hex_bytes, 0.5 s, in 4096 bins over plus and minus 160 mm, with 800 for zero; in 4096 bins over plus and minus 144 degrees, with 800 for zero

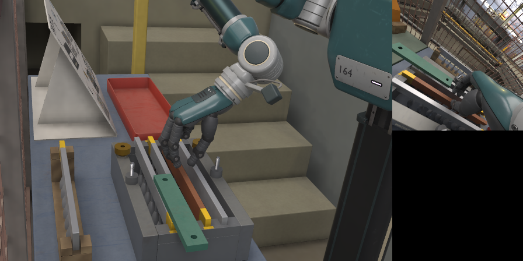R 21 432 789, -12 99 -4, -95 -13 -29, 14, tips 15 32 124, 23 61 126, 6 61 125, -10 41 66, -22 39 60. Base. Camera 549, 4 43 90, 100 -10 0

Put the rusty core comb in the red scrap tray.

8087DB8A4800800800DB5800800800800800800800800800800800800800800800800800800
